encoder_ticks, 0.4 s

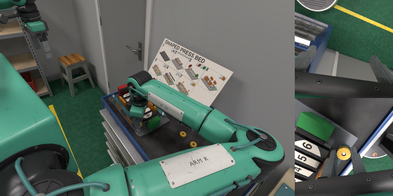R joints 86 29 -90 120 -94 90 150, 443 -58 55, -1 -1 -100, -85 -52 1, 27. L joints 26 106 7 137 125 -101 47, 297 380 275, 0 0 -100, 0 100 0, 110. Torso joints 693. Base. Camera 108 -388 593, 58 50 -64, 69 -73 5
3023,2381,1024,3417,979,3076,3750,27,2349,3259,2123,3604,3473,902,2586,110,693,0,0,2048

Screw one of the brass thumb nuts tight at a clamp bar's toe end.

3023,2381,1024,3416,980,3077,3757,42,2349,3259,2123,3604,3473,903,2586,110,693,0,0,2048
